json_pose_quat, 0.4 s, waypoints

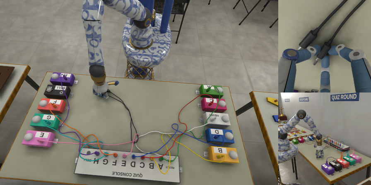R 422 -210 14, -1 -7 -100, 97 -26 1, 15, tips 0 -17 146, 13 9 144, -12 9 145. Base. Camera 857 23 844, -49 -1 -87, -7 100 3
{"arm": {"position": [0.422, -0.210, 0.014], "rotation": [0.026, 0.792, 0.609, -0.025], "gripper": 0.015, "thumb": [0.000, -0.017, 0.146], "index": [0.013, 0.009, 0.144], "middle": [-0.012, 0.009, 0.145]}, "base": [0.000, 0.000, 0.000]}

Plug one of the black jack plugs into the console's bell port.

{"arm": {"position": [0.422, -0.210, 0.016], "gripper": 0.000, "thumb": [0.000, -0.001, 0.138], "index": [-0.002, -0.002, 0.135], "middle": [0.005, -0.005, 0.134]}}
